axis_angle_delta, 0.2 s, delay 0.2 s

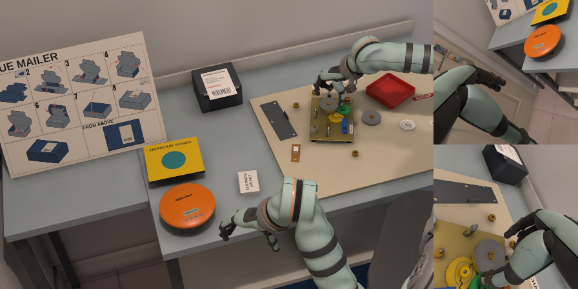R 401 -480 69, 0 0 -100, 95 -30 0, 40, tips 13 3 104, 13 75 105, 5 37 62. L 391 102 194, 0 0 -100, -100 0 0, 81, tips 13 10 103, 18 -89 104, 3 -89 105. Base. Camera 84 775 1222, 33 -62 -71, -92 -39 -8

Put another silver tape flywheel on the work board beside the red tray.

right position: 0.0 -0.1 -2.0; rotation: 0.04 -0.67 -0.74 0.5; gripper: 4.0; thumb: 0.0 0.0 0.0; index: 0.0 0.0 0.0; middle: 0.0 0.0 0.0
left position: 0.0 0.0 0.0; rotation: -0.66 -0.75 0.01 0.1
base: 0.0 0.0 0.0
